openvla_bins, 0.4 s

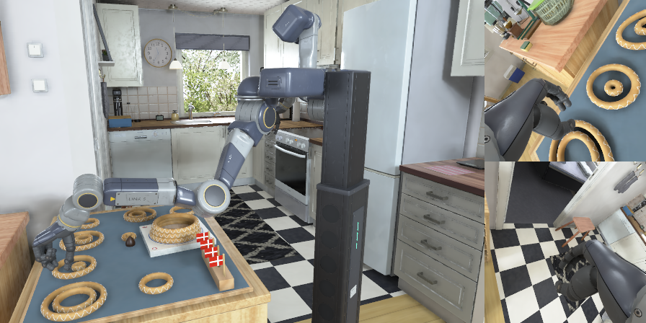R 148 -151 1797, 0 97 23, -87 -11 48, 23, tips 15 28 124, 24 66 125, 6 65 125, -10 40 66, -22 39 60. L -472 267 920, 1 97 23, 99 3 -16, 23, tips 15 -28 124, 23 -66 125, 7 -65 125, -10 -40 66, -22 -39 60. Base. Camera 547, -1 -97 -22

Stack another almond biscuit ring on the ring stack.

128 128 128 128 128 128 60 128 128 128 128 128 128 128 128 128 128 128 128 128 128 128 117 159 98 128 109 124 61 128 128 128 128 128 128 128 128 128 128 128 128 128 128 128 128 128 128
